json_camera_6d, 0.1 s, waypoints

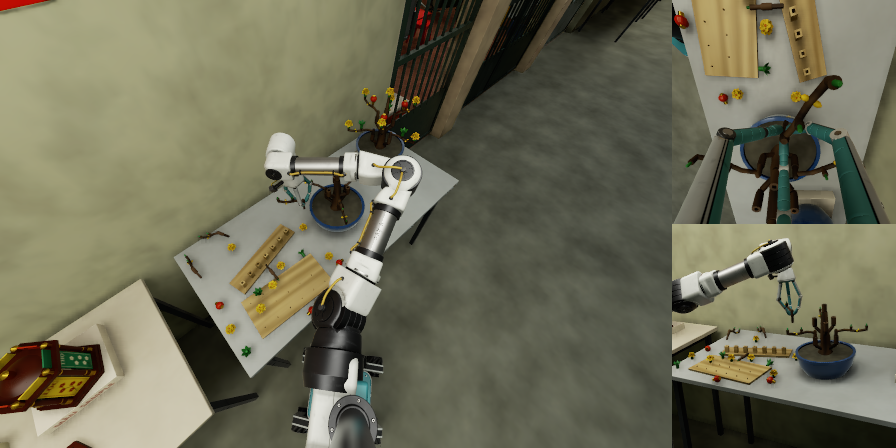R -137 -88 999, 11 48 87, -21 -84 49, 10, tips 0 -8 199, 8 5 198, -13 7 198. Base. Head -83 58. Camera 1054, 0 -53 -85
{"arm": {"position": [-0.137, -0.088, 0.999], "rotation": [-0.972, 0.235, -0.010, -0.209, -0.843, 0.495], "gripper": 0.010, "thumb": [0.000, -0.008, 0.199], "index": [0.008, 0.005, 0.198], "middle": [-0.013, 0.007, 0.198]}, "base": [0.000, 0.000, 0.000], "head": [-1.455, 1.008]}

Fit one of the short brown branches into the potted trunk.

{"arm": {"position": [-0.099, -0.124, 0.985], "rotation": [-0.914, 0.394, -0.094, -0.392, -0.801, 0.453], "gripper": 0.000, "thumb": [0.000, -0.001, 0.196], "index": [-0.003, -0.002, 0.194], "middle": [-0.002, 0.002, 0.194]}, "base": [0.000, 0.000, 0.000], "head": [-1.454, 1.008]}
